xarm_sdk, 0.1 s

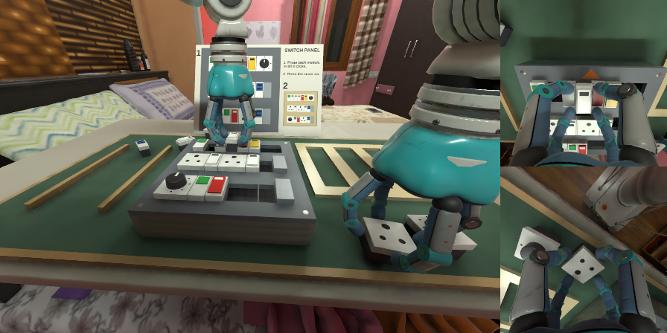R 341 -100 42, 1 1 -100, 1 100 1, 50, tips 0 -32 123, 31 0 123, 0 31 123, -31 0 123. L 492 139 83, 0 0 -100, 83 -56 0, 44, tips 0 29 122, 28 0 123, 0 -28 123, -28 0 123. Camera 165 22 210, 84 21 -50, 24 -97 0
right.set_servo_cartesian([340.8, -100.1, 41.8, 179.5, 0.8, 179.6])
right.set_gripper_position(337)
right.move_thumb(0.0, -32.1, 123.5)
right.move_index(31.4, 0.0, 123.0)
right.move_middle(0.0, 31.4, 122.9)
right.move_ring(-31.5, 0.0, 123.4)
left.set_servo_cartesian([491.9, 139.0, 83.2, -179.7, 0.0, 56.3])
left.set_gripper_position(295)
left.move_thumb(0.0, 29.2, 122.4)
left.move_index(27.7, 0.0, 122.6)
left.move_middle(0.0, -27.9, 122.7)
left.move_ring(-27.5, 0.0, 122.6)

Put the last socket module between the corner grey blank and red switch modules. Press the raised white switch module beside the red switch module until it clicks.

right.set_servo_cartesian([340.4, -99.7, 39.8, 179.5, 0.8, 179.6])
right.set_gripper_position(280)
right.move_thumb(0.0, -26.6, 123.5)
right.move_index(26.9, 0.0, 123.0)
right.move_middle(0.0, 27.4, 122.9)
right.move_ring(-26.5, 0.0, 123.4)
left.set_servo_cartesian([492.2, 138.7, 99.0, -179.8, 0.0, 56.3])
left.set_gripper_position(235)
left.move_thumb(0.0, 22.5, 123.4)
left.move_index(21.6, 0.0, 123.6)
left.move_middle(0.0, -21.9, 123.6)
left.move_ring(-21.4, 0.0, 123.6)
